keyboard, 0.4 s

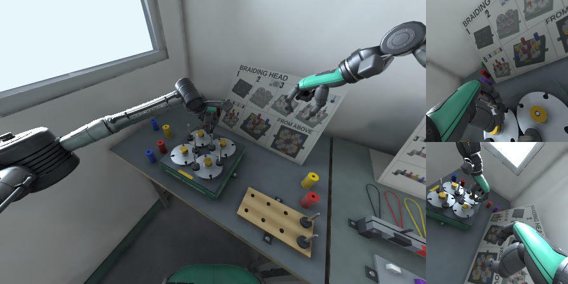R 267 249 378, 0 100 -1, -70 1 72, 37, tips 15 21 124, 24 73 125, 6 73 125, -10 40 66, -21 39 59. L -14 369 445, 0 100 0, -34 0 -94, 19, tips 15 -30 124, 24 -64 125, 5 -64 124, -10 -43 56, -22 -41 51. Base. Head 1 36. Camera 469, 0 71 71, 100 0 0

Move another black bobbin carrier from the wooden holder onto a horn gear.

L> d1 f1 s2 x15
